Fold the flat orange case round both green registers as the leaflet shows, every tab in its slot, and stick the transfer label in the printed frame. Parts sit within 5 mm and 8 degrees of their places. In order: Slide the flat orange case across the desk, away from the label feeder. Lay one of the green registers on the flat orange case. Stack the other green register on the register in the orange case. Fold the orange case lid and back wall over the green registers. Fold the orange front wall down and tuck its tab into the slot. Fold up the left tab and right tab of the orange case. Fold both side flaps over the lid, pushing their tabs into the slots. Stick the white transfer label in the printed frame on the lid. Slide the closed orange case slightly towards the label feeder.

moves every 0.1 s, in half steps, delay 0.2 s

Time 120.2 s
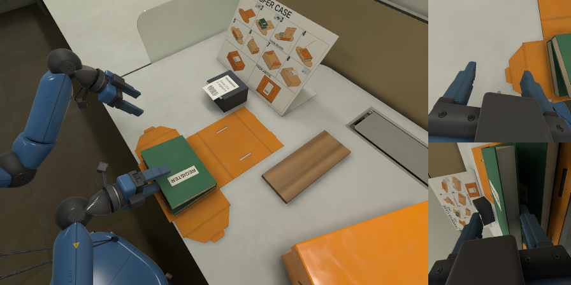C558 R462648317570546555463589474060e425645208 L434639379553584515528500404073e361633316

R428508451
R422500446
R459498470
hold
hold
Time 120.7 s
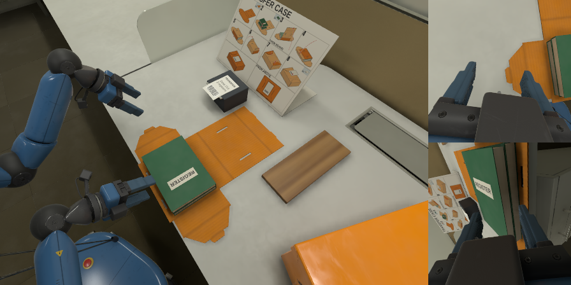C558 R449650308567553553457585469060e429644204 L434639378553584515528500404073e361633316

hold
hold
hold
R498500499
hold
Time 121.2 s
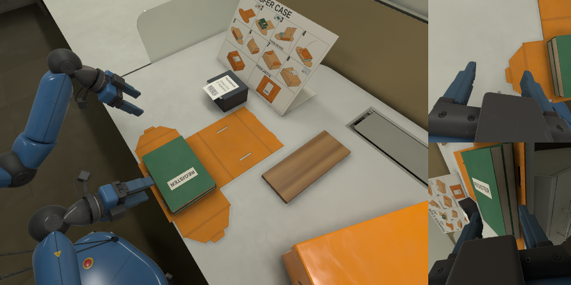C558 R450650309567553552457585469060e429644204 L434639379553584515528500404073e361633316

hold
hold
R497474500490490497500 L489502501500490500494
R497452503480480493496 L477504502500482500490
R510458513472472486500 L473504501499480502500
R522474527466464484492 L472504502499478502485
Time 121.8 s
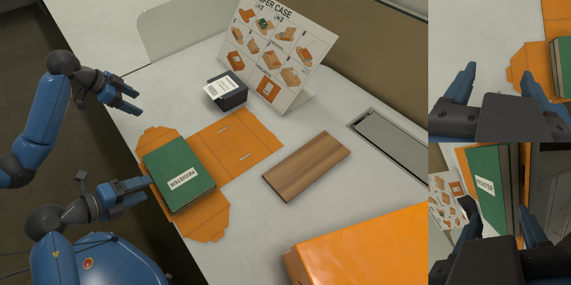C558 R449645309564556553461583460060e428645206 L432640379551584519534500406073e360634315

R529484530465460483500 L472506502500478500500
R533488529464458480497 L473506501500480500494
R535492527464456480500 L473504501502480501500
R536494528466456481497 L473504501502478501496
R540498527467458480500 L473504501500478500500
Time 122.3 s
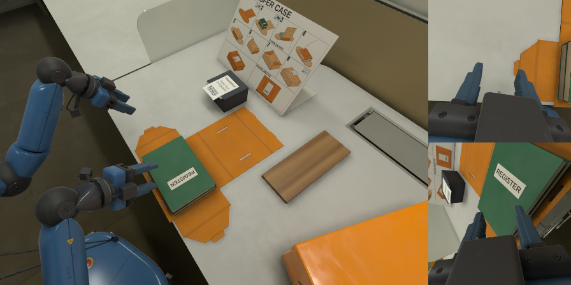C558 R457641317553564556497567426049e424646216 L424641379546584529553500415053e356637310

R542502525467456480497 L473506501500478500495
R544504525466456481500 L472506502500478500500
R546504524469456481500 L472504499500480500497
R547506522470454482500 L472504499500480500500
R547508519470454482500 L472504499500478500500
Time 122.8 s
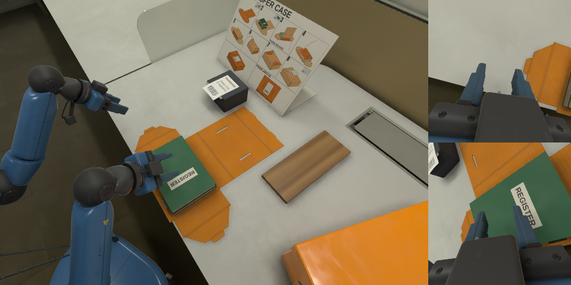C558 R469642324542572555541538417043e426646230 L416643379539584538569500428041e353640306

R548506518470454482500 L472504499500478500500
R551506517470454482497 L472504499500480500500
R552508516470452482500 L469506500500480500500
R548506512473454485500 L472504499500480500500
R529502506484472491500 L483502498500488500500
